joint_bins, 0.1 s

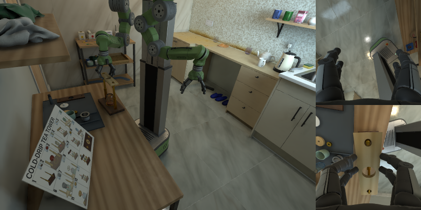R joints -25 -49 73 85 125 141 -17, 332 -81 246, 1 0 -100, -97 22 -1, 52, tips 18 -33 146, 18 34 146, -18 34 146, -18 -34 146. L joints 96 -58 83 78 47 -131 84, 53 464 237, 0 0 -100, 67 -74 0, 126, tips 18 74 147, 18 -74 147, -18 -74 147, -18 74 147. Torso joints 841. Base. Camera 986 881 791, -66 -49 -57, -63 77 7

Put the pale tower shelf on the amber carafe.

129 128 126 129 129 127 129 74 128 128 128 128 128 128 128 128 128 128 128 128 128 128 128 128 128 128 128 255 128 128 128 128 128 128 128 128 128 128 128 128 128 128 128 128
